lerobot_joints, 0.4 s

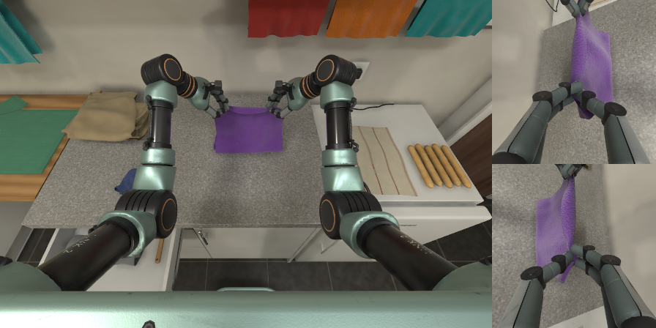R joints 37 -5 82 26 -92 2, 673 -86 342, 39 51 -77, 89 -1 45, 0, tips 0 -9 146, 12 4 147, -12 7 147. L joints 38 -6 81 25 -92 2, 673 72 342, 38 -52 -77, -89 1 -45, 0, tips 0 8 145, 12 5 144, -12 -6 147. Torso joints 840. Base. Head 0 56. Camera 128 0 829, 55 0 -83, 0 -100 0
{"right_j1.pos": 37.3, "right_j2.pos": -4.6, "right_j3.pos": 82.3, "right_j4.pos": 26.3, "right_j5.pos": -91.8, "right_j6.pos": 2.1, "right_grip.pos": 0, "right_thumb_x.pos": 0.0, "right_thumb_y.pos": -8.9, "right_thumb_z.pos": 145.6, "right_index_x.pos": 11.5, "right_index_y.pos": 3.7, "right_index_z.pos": 147.3, "right_middle_x.pos": -11.5, "right_middle_y.pos": 6.5, "right_middle_z.pos": 146.5, "left_j1.pos": 37.7, "left_j2.pos": -6.5, "left_j3.pos": 81.4, "left_j4.pos": 24.8, "left_j5.pos": -91.6, "left_j6.pos": 1.6, "left_grip.pos": 0, "left_thumb_x.pos": 0.0, "left_thumb_y.pos": 7.7, "left_thumb_z.pos": 145.4, "left_index_x.pos": 11.5, "left_index_y.pos": 5.3, "left_index_z.pos": 144.1, "left_middle_x.pos": -11.5, "left_middle_y.pos": -6.0, "left_middle_z.pos": 146.7, "t1.pos": 840.3, "forward.pos": 0.0, "left.pos": 0.0, "turn_left.pos": 0.0, "pan.pos": 0.0, "tilt.pos": 56.1}

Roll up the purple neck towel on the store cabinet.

{"right_j1.pos": 36.4, "right_j2.pos": -4.7, "right_j3.pos": 84.4, "right_j4.pos": 26.2, "right_j5.pos": -92.6, "right_j6.pos": 2.5, "right_grip.pos": 0, "right_thumb_x.pos": 0.0, "right_thumb_y.pos": 6.6, "right_thumb_z.pos": 138.3, "right_index_x.pos": 11.5, "right_index_y.pos": -9.2, "right_index_z.pos": 140.8, "right_middle_x.pos": -11.5, "right_middle_y.pos": -4.0, "right_middle_z.pos": 141.9, "left_j1.pos": 36.9, "left_j2.pos": -6.7, "left_j3.pos": 83.5, "left_j4.pos": 24.5, "left_j5.pos": -92.5, "left_j6.pos": 1.9, "left_grip.pos": 0, "left_thumb_x.pos": 0.0, "left_thumb_y.pos": -6.3, "left_thumb_z.pos": 138.4, "left_index_x.pos": 11.5, "left_index_y.pos": 11.2, "left_index_z.pos": 141.4, "left_middle_x.pos": -11.5, "left_middle_y.pos": 5.6, "left_middle_z.pos": 141.3, "t1.pos": 840.3, "forward.pos": 61.3, "left.pos": -0.6, "turn_left.pos": 0.1, "pan.pos": 0.0, "tilt.pos": 56.1}
